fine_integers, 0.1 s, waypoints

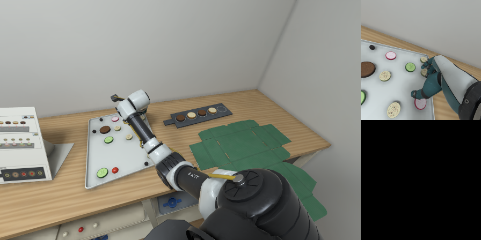R 648 -328 66, 17 20 -97, 76 -66 0, 50, tips 15 2 124, 15 91 125, 6 43 74, -9 40 66, -21 39 59. Base. Head -46 40. Camera 72 -65 586, 50 -55 -67, -72 -69 3
64757,-32761,6571,-27359,-12472,-3615,5029,1462,207,12435,1487,9135,12547,617,4337,7406,-949,3985,6617,-2106,3939,5931,0,0,0,-8087,7012

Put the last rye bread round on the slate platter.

67477,-27994,6503,-26897,-12922,-4048,5082,1468,217,12438,1498,9209,12534,620,4338,7350,-951,4001,6563,-2086,3941,5942,83,-15,6,-8002,6977
